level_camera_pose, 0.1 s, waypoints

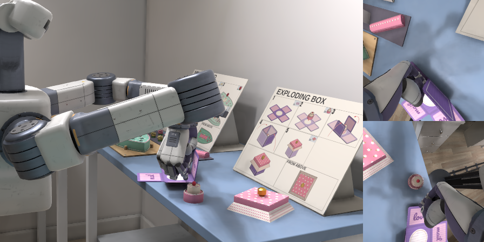R 22 392 1292, 22 87 45, -39 50 -77, 0, tips 21 44 80, 18 46 124, 6 44 74, -10 40 66, -22 39 59. L 28 420 1459, -13 78 -62, 2 -62 -78, 0, tips 21 -44 81, 17 -46 124, 6 -44 74, -10 -40 66, -22 -38 59. Base. Camera 434, 1 18 98, 100 -4 0
R506598573522587545461550423000t500500500i500500500m500500500r500500500l500500500 L507605615487578438502438422000t500500500i500500500m500500500r500500500l500500500 B500500500

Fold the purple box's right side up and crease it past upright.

R506604574522587545461550423000i500501501r500500501 L507607615487578438502438422000t501499500i497481504m500500501
